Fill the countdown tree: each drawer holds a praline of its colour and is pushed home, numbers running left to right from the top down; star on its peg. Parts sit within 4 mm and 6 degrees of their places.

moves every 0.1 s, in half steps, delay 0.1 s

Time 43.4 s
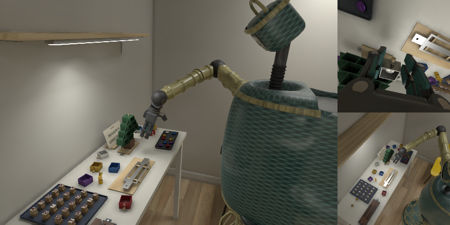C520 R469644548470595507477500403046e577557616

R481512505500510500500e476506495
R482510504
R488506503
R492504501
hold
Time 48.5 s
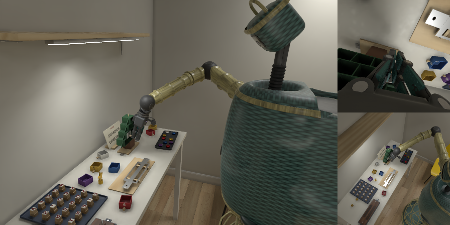C520 R454652553471595508471499404004e565559612

R492498501
hold
R496500499502500501500
hold
hold
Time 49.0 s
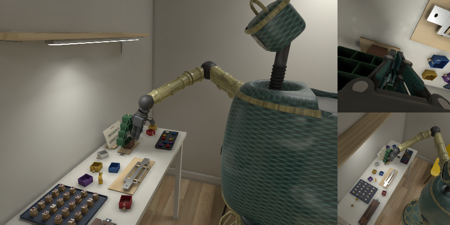C520 R453652554470595509471500404002e564559612

R520500497500502500500
R544500499500504500500e539504515
R570500521500512503500e566514523
R585500547502522504530e594514529
R583502569502528504500e600518527
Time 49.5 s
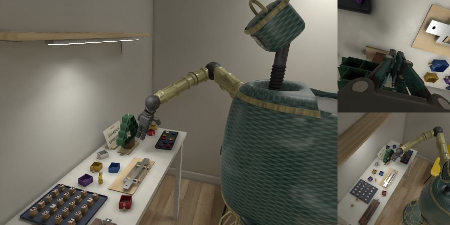C520 R466651558470594512462500407005e577561616

R576504581502532504500e603524524
R567502587502532504500e598524517
R563504592503534502500e591526512
R560506592503534502500e587528509
R561508595505534504500e585530505
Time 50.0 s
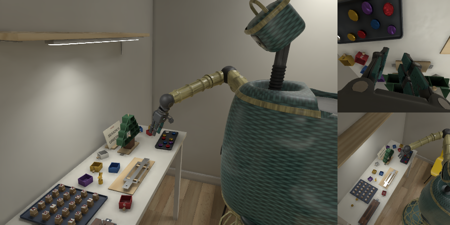C520 R485653582472593523436499424034e605568621

R556518591505532504500e579528503
R551526582506530502500e558528500
R539532561504524501500
R525534540503516500500
R513530520
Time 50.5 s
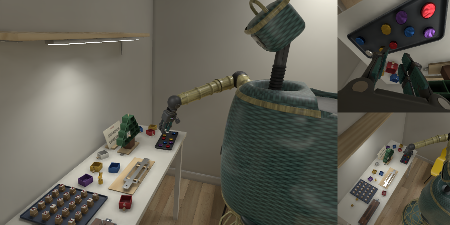C520 R498661602476592533419500442034e620575621

R504524505502502501500
R500516500
R500508500
R500502497
R500500497
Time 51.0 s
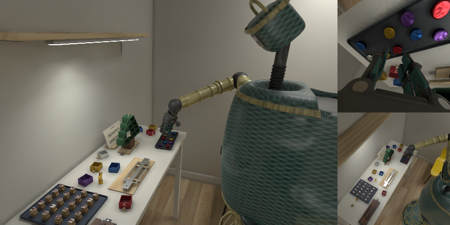C520 R498664603476591533419500442034e620576621

hold
hold
R492512501
R485526503
R484532505
R490528507
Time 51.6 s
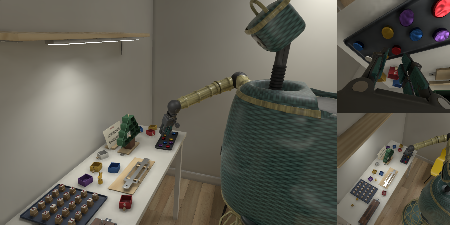C520 R495669603476591533419500442034e616576622

R495520506
R498514503500500500500
R496508502
R497506500
hold
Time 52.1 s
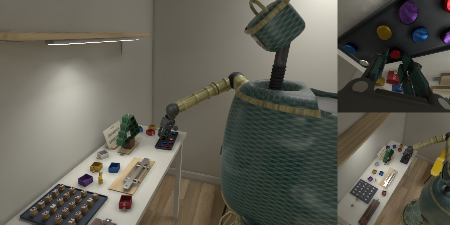C520 R494673605476591533419500442034e613576622

hold
R500498500500500500489
hold
hold
hold
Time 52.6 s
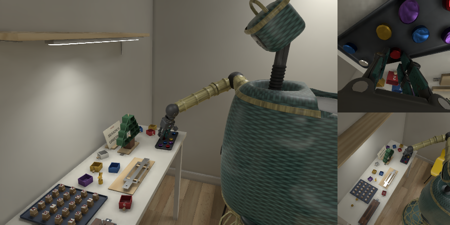C520 R494673605476591533419500442026e613576622

hold
R501500498500500500497
hold
hold
R498498499
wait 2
R500478500
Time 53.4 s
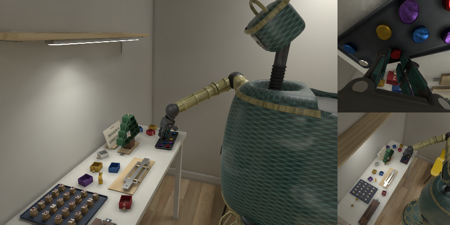C520 R494673605476591533419500442025e613576622

R497456500
R488432509
R475422519498498499500e504484498
R454432537498496496500e480482500
R435454551496496495500
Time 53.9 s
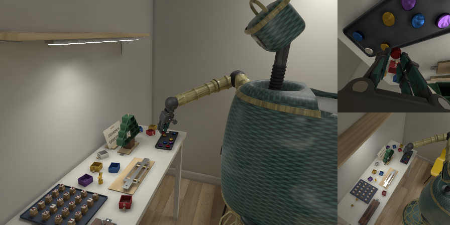C520 R489657610477592532420500441025e614572622

R430476558495496496500
R436494554495496496500
R450502542497496498500
R462506529498496499500
R477510517
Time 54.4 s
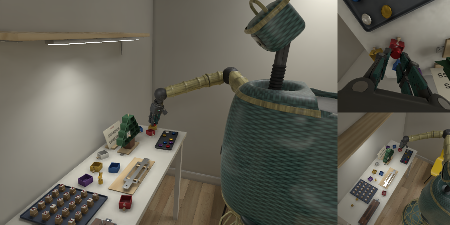C520 R474654622479594527421500438025e600567621

R487510510
R493510502
R496506499
R500502500500500500500
R503500500
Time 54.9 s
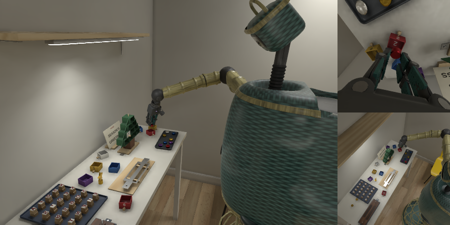C520 R471657624479594527422500437025e598568621

hold
hold
R495512504505500504500e502510501
R490526510510502507500e496518502
R493534510508502506500e494512501
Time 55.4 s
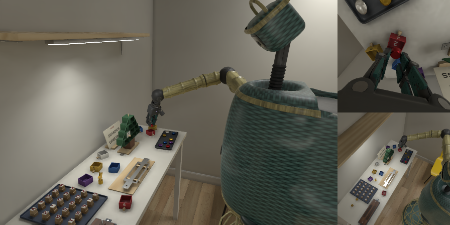C520 R471659625477593529422500438025e597570621

R496534505505500504500e490508500
R499526502e494510501
R498516499
R500512497
R498508499
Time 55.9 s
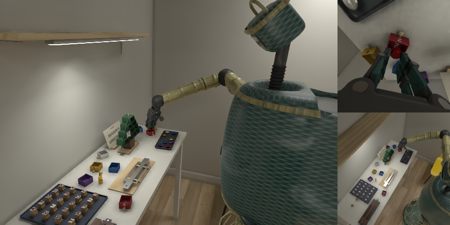C520 R470667626475591532422500438025e596572621

hold
R501498498500500500503
hold
R500498497500500500530
hold
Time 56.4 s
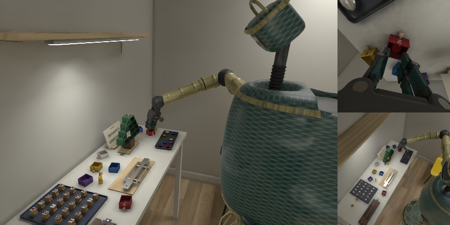C520 R470667626475592532422500438031e596572621

hold
hold
hold
hold
R512512484497500498500
R524524468494500495500
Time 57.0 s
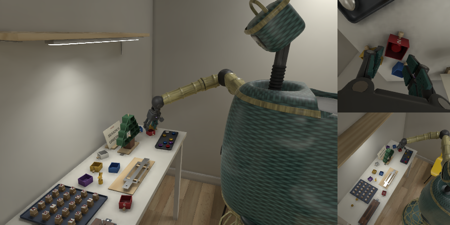C520 R471668625476592531422500438057e596572621

R530526465492500494500
R528526466492500494500
R521520473494500495500
R515514481495500496500
R509508489497500498500
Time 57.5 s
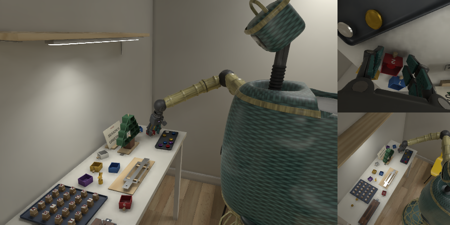C520 R477674618480595525422500438057e598573621

R506504492
R502502494498500499500
hold
hold
R500498500
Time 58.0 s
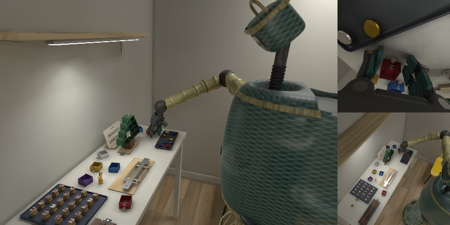C520 R478675616481595524422500438057e598573621

R500498500500500500485
hold
hold
hold
hold
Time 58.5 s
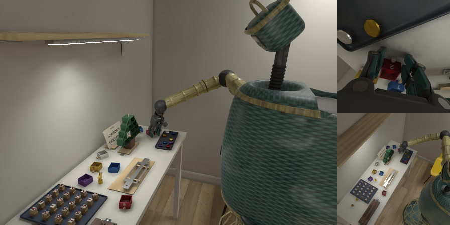C520 R478675617481595524422500438046e598573621

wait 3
R500476497
R499450494e517492501
R502422481500496500500e523486500
R506410466501490498500e526478500
R507414442501484498500e521478499
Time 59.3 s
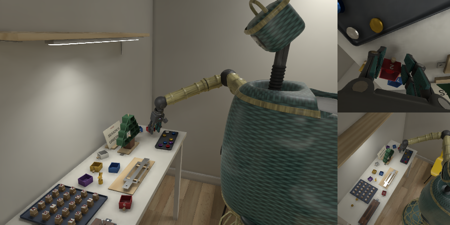C520 R478663614480595524423500436046e602570621

R510430422500480500500
R509446406500476500500
R511460397498472499500
R507470392498470499500
R501472390500470500500e480486497
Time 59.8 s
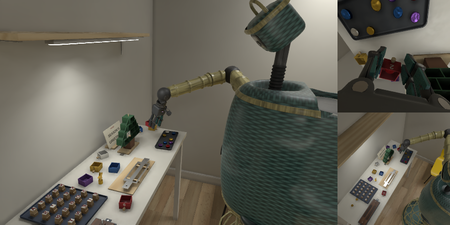C520 R481647591475595519439500421046e604565621

R493474388500470500500e465482496
R483474391498470499500e448478493
R470474398498470499500e437472490
R461476409498472499500e428474485
R456482436500480500500
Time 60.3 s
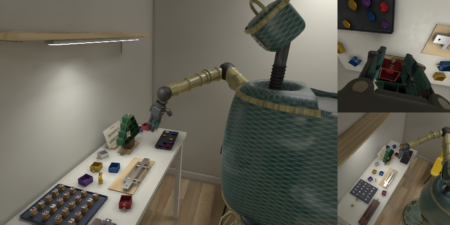C520 R477640563472595512462500407046e590559618

R456488461499488502500
R465494483499494502500
R477496497
R484498501500498500500
R490500500
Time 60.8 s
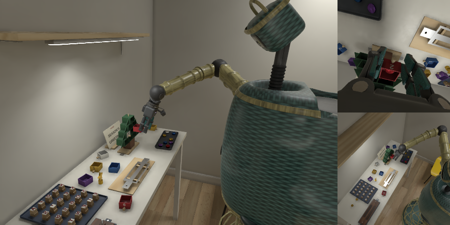C520 R467638556471595509471500404046e581555616

hold
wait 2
R500498500
hold
R493500502
R482502507
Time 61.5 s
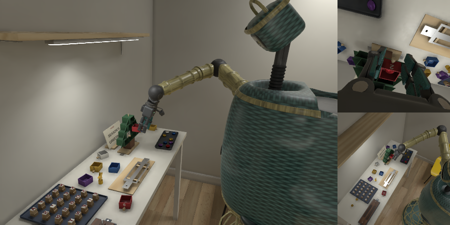C520 R466638557471595509471500404046e580555616

R477502507499500502500
R478500506
R484498505e491504498
R489498501502500501500e491506498
R493498500
